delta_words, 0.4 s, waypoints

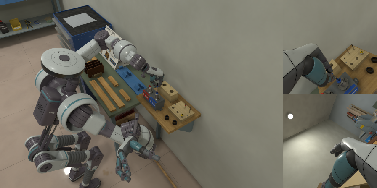R -5 767 406, 64 -16 -75, -77 -23 -60, 119, tips 21 -14 152, 30 130 154, 6 130 154. L 100 1013 1147, 7 100 2, -95 8 -30, 0, tips 21 -45 153, 24 -70 155, 9 -56 79. Camera 1217, -1 69 72, 100 1 0

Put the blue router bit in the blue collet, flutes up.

R right 0t500500500i500500500m500500500 L down 3 near 1 tipaway 0t501490497i501510497m500500500
